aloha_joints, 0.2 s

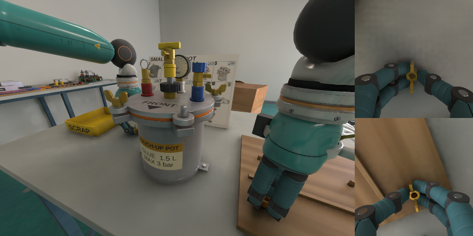R joints 89 50 -86 121 82 -76 -52, 350 -94 27, 0 0 -100, -79 61 0, 5, tips 0 -14 145, 12 7 146, -12 10 146. L joints 79 58 -75 85 -93 77 -19, 523 249 17, 0 -1 -100, 45 -89 1, 6, tips 0 12 145, 12 -11 146, -12 -11 146. Torso joints 476. Base. Head 13 24. Camera 198 21 223, 89 21 -41, 23 -97 0
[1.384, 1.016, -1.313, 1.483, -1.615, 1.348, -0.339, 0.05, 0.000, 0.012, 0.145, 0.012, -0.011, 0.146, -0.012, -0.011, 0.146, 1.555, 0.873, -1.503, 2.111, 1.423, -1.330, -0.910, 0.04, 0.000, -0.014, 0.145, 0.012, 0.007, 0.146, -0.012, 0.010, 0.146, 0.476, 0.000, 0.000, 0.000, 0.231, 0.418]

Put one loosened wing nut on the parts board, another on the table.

[1.383, 1.016, -1.313, 1.482, -1.615, 1.347, -0.344, 0.00, 0.000, 0.006, 0.143, 0.012, -0.007, 0.145, -0.012, -0.007, 0.145, 1.556, 0.873, -1.502, 2.112, 1.424, -1.331, -0.905, 0.00, 0.000, -0.010, 0.144, 0.012, 0.005, 0.145, -0.012, 0.006, 0.145, 0.475, 0.000, 0.000, 0.000, 0.231, 0.418]
